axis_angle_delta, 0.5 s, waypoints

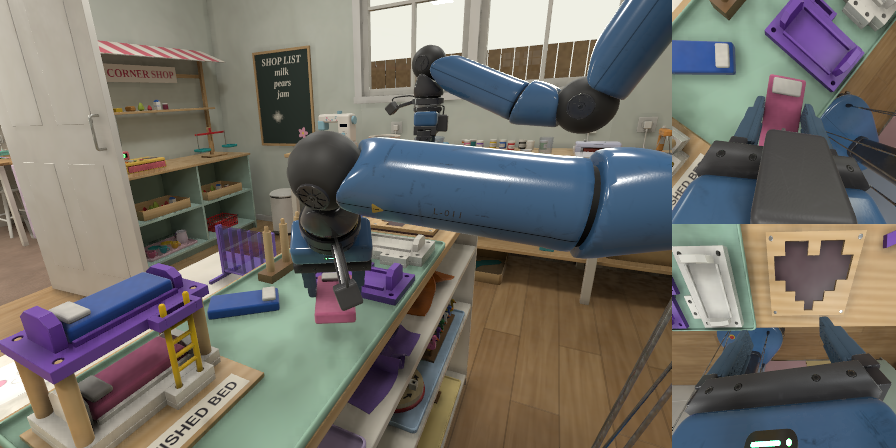R 539 -271 171, 1 1 -100, 24 -97 0, 94. L 496 195 78, 31 -46 -83, -83 -56 0, 53. Camera 220 589 329, 53 -78 -32, -83 -55 -5

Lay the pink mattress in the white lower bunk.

right position: 0.0 0.0 0.0
left position: 3.3 -16.0 1.7; rotation: 0.00 -0.01 1.00 31.6; gripper: 4.4
